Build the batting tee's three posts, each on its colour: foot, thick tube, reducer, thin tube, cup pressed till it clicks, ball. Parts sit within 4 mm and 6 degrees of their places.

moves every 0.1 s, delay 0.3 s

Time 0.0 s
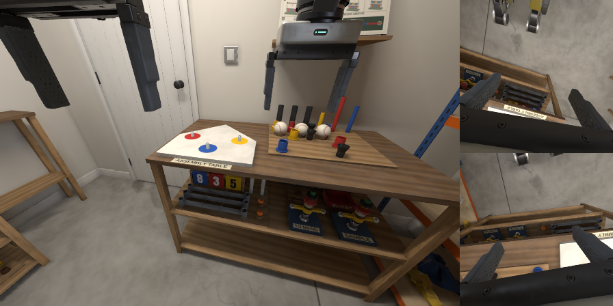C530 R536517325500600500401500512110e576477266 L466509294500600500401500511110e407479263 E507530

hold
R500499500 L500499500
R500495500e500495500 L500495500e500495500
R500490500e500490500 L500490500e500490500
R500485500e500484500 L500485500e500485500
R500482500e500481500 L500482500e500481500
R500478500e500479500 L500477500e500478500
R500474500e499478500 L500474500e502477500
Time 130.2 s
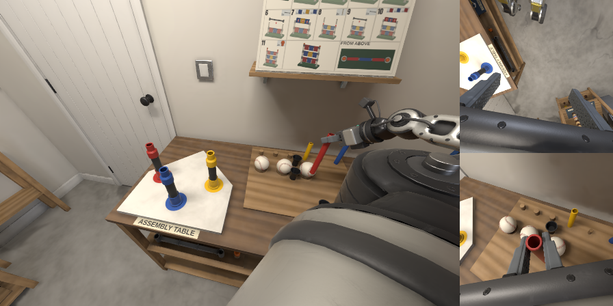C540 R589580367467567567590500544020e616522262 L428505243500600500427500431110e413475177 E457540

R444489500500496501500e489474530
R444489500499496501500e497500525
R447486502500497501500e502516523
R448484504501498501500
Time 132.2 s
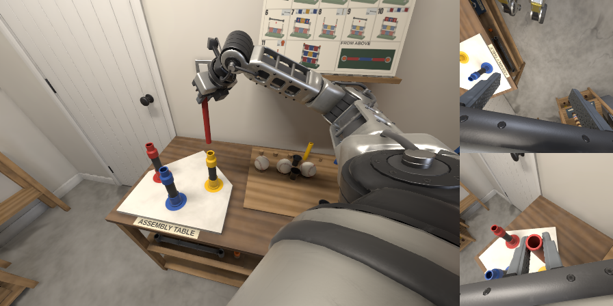C540 R474546376450567555574500567020e564538339 L428505243500600500427500431110e413475177 E457540

R445497499501496501500e450492504
R445498499501496501500
R446498499500496501500
R447499498500497500500
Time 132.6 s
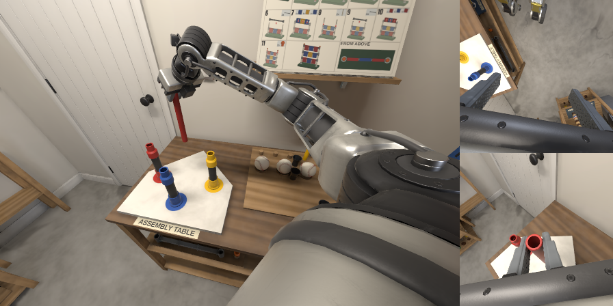C540 R450544376448567552571500571020e541538342 L427505243500600500427500431110e413475177 E457540

R454500498500497500500
R463502498
R477507500500498501500
R488511500
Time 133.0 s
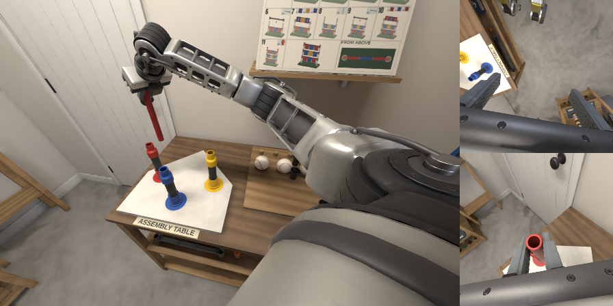C540 R427543375445567550567500574020e521534339 L428504243500600500427500431110e413475177 E457540

R496509500
hold
hold
hold
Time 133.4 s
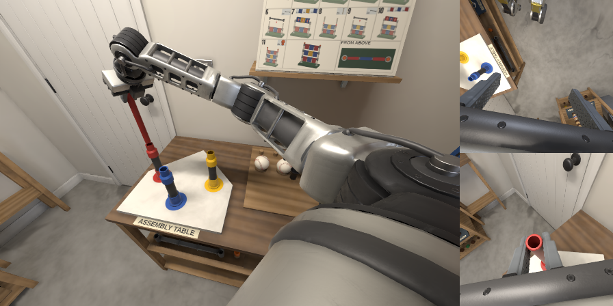C540 R418546375444567548565500576020e516535337 L428504243500600500427500431110e413475177 E457540

R501500501
R501502502
R500504502
R500505501
R500505500
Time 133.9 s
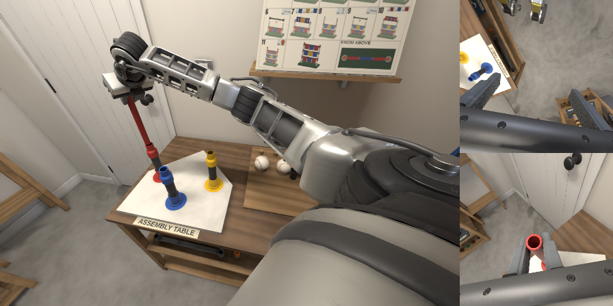C540 R418547375444567548565500576020e516535337 L428504243500600500427500431110e413475178 E457540

R500505500
R500506500
R500506500
R500505500
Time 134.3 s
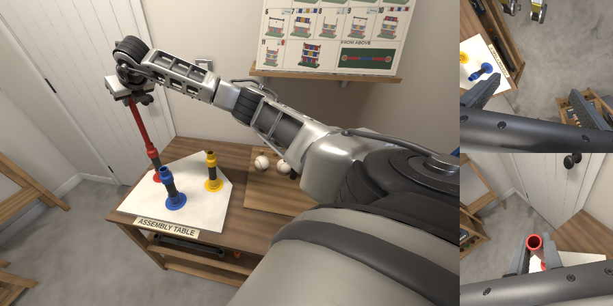C540 R418549376444567548565500576020e516536338 L428504243500600500427500431110e413475178 E457540

R500505500
R500505499
R500505499
R500505500
